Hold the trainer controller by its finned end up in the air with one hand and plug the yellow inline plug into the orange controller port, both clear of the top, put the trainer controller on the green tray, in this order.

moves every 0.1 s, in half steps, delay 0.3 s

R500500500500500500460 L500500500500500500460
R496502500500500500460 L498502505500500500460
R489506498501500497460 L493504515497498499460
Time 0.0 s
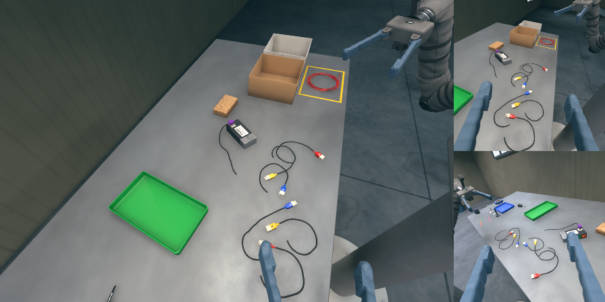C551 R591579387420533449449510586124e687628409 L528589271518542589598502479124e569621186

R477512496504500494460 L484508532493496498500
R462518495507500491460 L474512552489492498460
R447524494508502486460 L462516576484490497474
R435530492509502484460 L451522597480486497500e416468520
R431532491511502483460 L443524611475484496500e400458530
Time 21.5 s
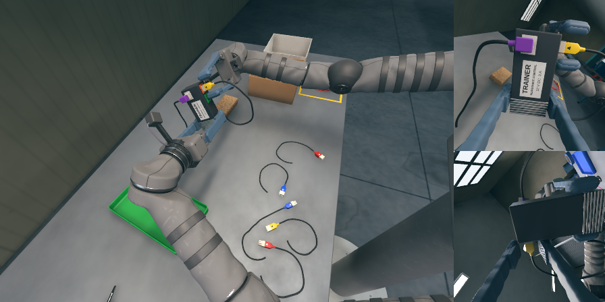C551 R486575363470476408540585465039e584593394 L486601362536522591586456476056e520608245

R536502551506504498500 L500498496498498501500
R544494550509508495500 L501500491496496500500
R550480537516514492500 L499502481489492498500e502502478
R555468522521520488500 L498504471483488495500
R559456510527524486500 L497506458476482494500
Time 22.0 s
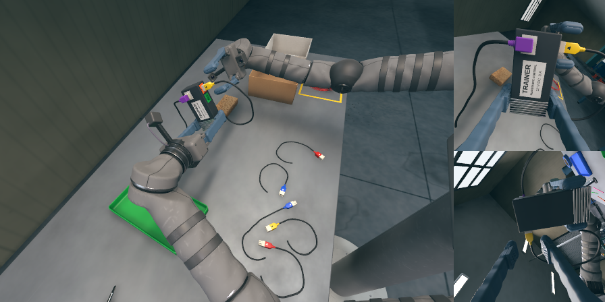C551 R491576370469478408540585466040e587595398 L486601361535522591587456477056e520608245

R560452501529526485500e567546537 L496506448470478494500
R556452496529526485500 L496508442467476491500
R549456495525524487500 L496508437465474492500
R539466496520518490500 L496508437462474490500
R527478498512512493500 L495508436462474490500
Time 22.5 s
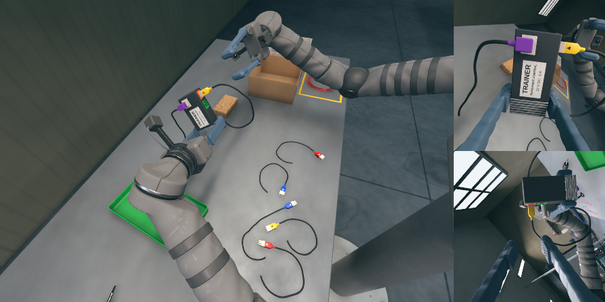C551 R502569374453497412544586474040e602608407 L486602354526535590587450495056e520608237

R515488499 L495508436462474490500
L495510436462474490500
L495508436462472490500
L495508434462472490500
L497508433462474490500
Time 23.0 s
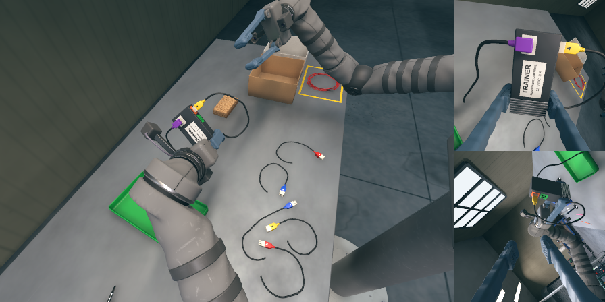C551 R509563373444510418547586479040e609609413 L484604341512557581581447525056e519600224

L497508433462474490500
L497508435462474490500
L497508435462472490500
R502500499 L499506434462474490500
L497508433462474490500
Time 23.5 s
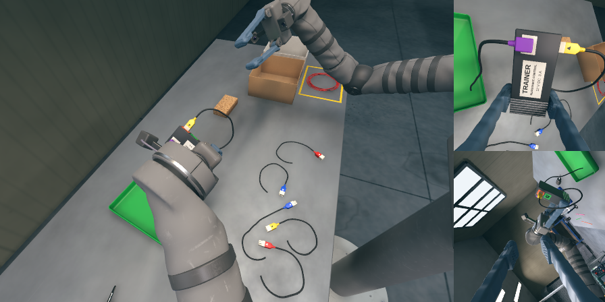C551 R509563373444510418547586479040e609609413 L484606327503577564570453554056e517589217

L493510436462474490500
L490516444465474492500
L478526457465476492500
L464540471467476493500
L447556490469478492500
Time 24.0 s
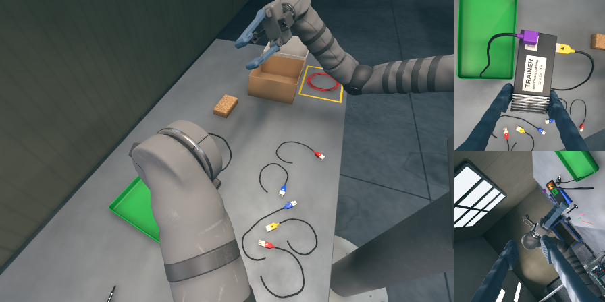C551 R509563373444510418547586479040e609609413 L483608313498591541554467577056e515580215

L433568503472480493500
L425578515473482495500
L418584522475482496500
L417586524475482496500
L417582524478482498500
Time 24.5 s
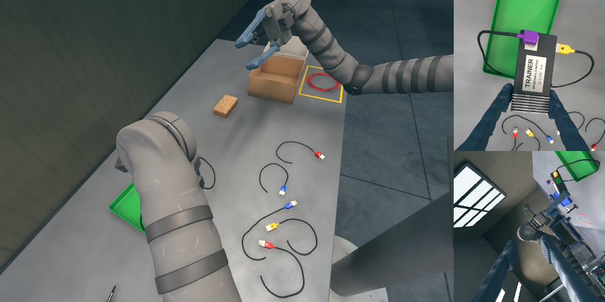C551 R509563373444510418547586479040e609609413 L473619310499598519538483591056e511575224

L427574521478486499500
L439562518483488500500
L454544515487492500500
L470530511492494501500
L481516507
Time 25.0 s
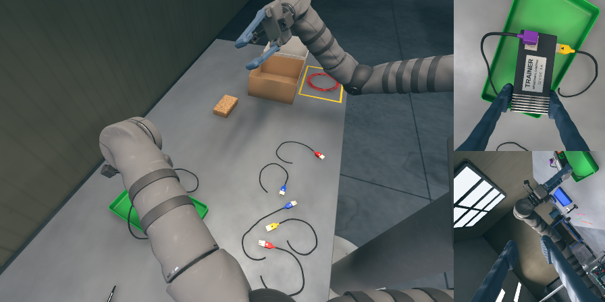C551 R509563373444510418547586479040e609609413 L457636314503600501527498596056e508576247

hold
hold
hold
hold
L502504499501500502500
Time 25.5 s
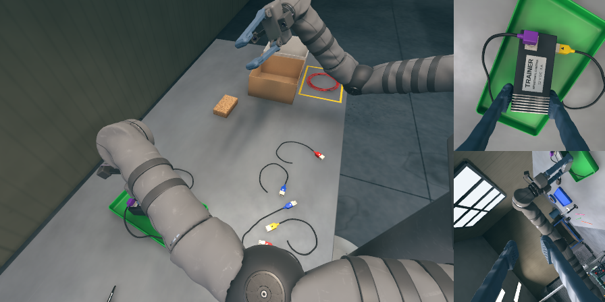C551 R509563373444510418547586479040e609609413 L451641316503600497523503597056e508576259

L504508499503500503500
L508518497506498504500
L509528495508498505500
L509536495508500505500
L509538495508500505500
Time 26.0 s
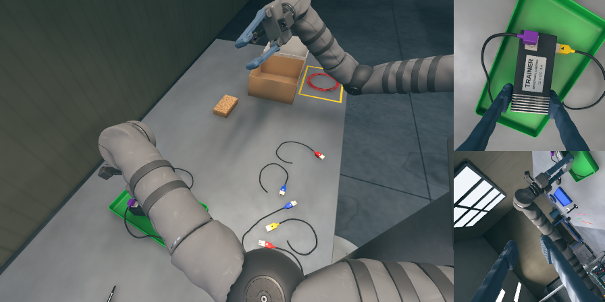C551 R509563373444510418547586479040e609609413 L452642316501600498523502597056e508576258

L506530498507500506500
L506524498506498504500
L504516499
L502510499
L502506499502500499500
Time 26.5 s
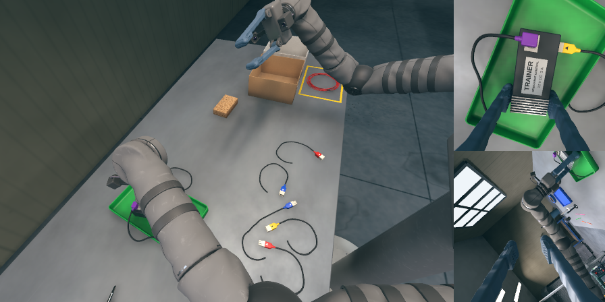C551 R509563373444510418547586479040e609609413 L453648315496600504523497597056e509583249

hold
hold
hold
L500498500500500500500
hold
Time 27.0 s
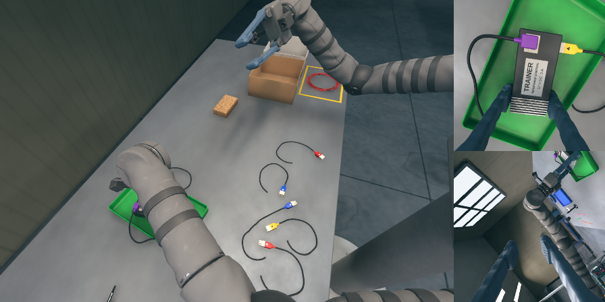C551 R509563373444510418547586479040e609609413 L453650315495600505522496597055e510585247

hold
hold
L500500500500500500515
hold
hold
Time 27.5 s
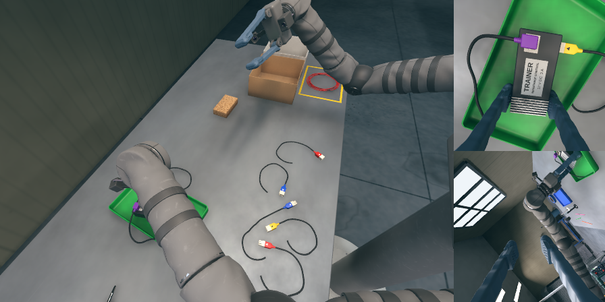C551 R509563373444510418547586479040e609609413 L453650315495600505522496597055e510585247

hold
hold
L500492500
L500482500499500498500
L502458499
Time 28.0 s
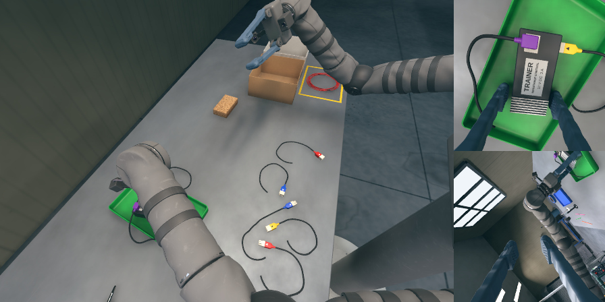C551 R509563373444510418547586479040e609609413 L453650315495600505522496597071e510585247

L501434497
L501408497
L503392497500500500500
L504388499
L504396499500500500500
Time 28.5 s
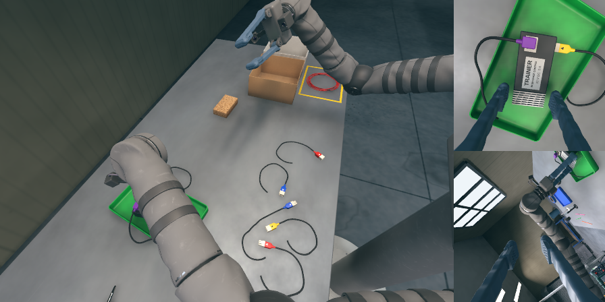C551 R509563373444510418547586479040e609609413 L454642315496600505522496597071e509581247

L504418499
L504442499
L502466499
hold
hold
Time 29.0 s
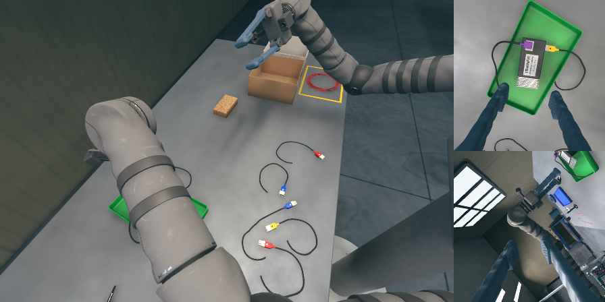C551 R509563373444510418547586479040e609609413 L454621314495600505522496597071e507570245

hold
hold
hold
hold
hold
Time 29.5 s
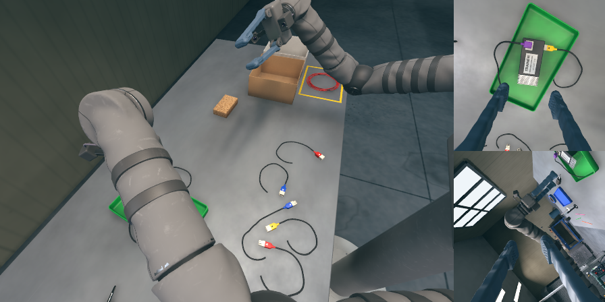C551 R509563373444510418547586479040e609609413 L454618314495600505522496597071e507567245

hold
hold
hold
hold
hold
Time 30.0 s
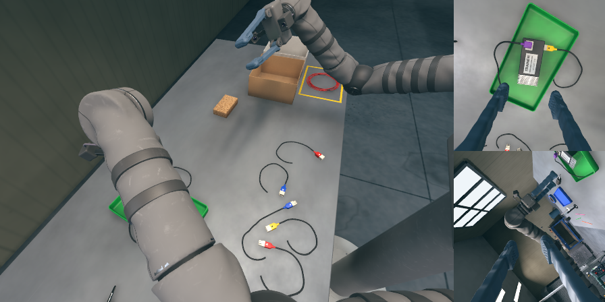C551 R509563373444510418547586479040e609609413 L454618314495600505522496597071e507567245

hold
hold
hold
hold
hold
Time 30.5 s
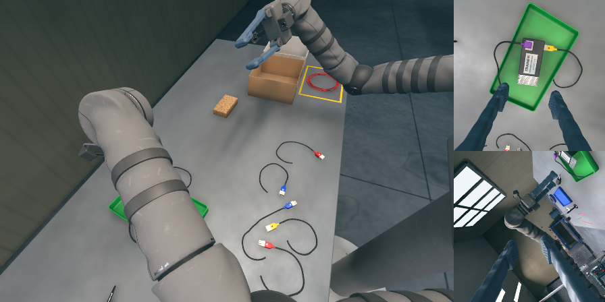C551 R509563373444510418547586479040e609609413 L454618314495600505522496597071e507567245

hold
hold
hold
hold
hold
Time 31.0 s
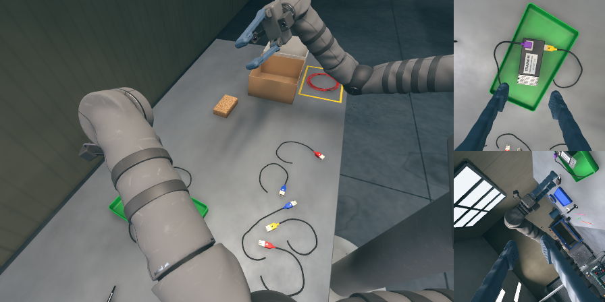C551 R509563373444510418547586479040e609609413 L454618314495600505522496597071e507567245

done
